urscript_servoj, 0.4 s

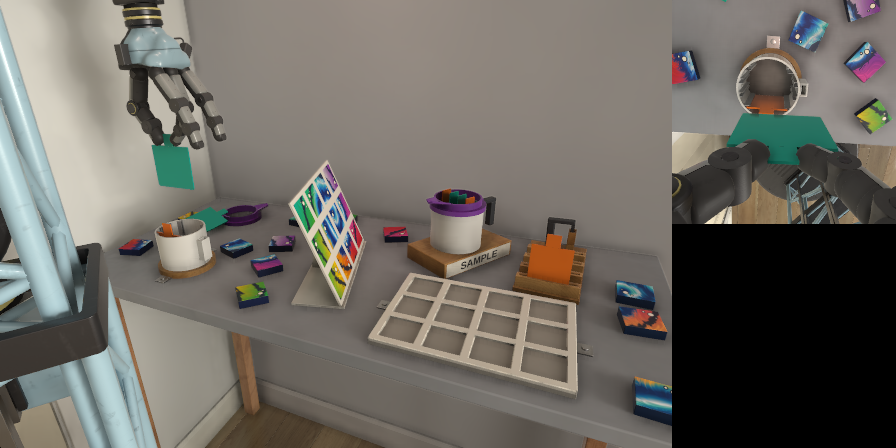R joints 54 -1 15 126 -1 56 102, 397 -271 280, -2 -1 -100, -77 -64 2, 17, tips 0 -22 176, 30 95 176, 0 19 178, -30 94 177. Torso joints 445. Base. Camera -460 -209 420, 84 -38 -39, -43 -90 -5
servoj([0.9371, -0.0214, 0.2618, 2.2003, -0.0097, 0.9714, 1.7783])
rq_move(226)
set_thumb([0.000, -0.022, 0.176])
set_index([0.030, 0.095, 0.176])
set_middle([0.000, 0.019, 0.178])
set_ring([-0.030, 0.094, 0.177])
set_torso([0.445])
set_base([0.000, 0.000, 0.0000])

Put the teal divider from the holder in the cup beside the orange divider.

servoj([0.8919, 0.0703, 0.2757, 2.2926, -0.0309, 0.7785, 1.8534])
rq_move(251)
set_thumb([0.000, -0.015, 0.173])
set_middle([0.000, 0.008, 0.174])
set_base([0.000, 0.000, -0.0003])
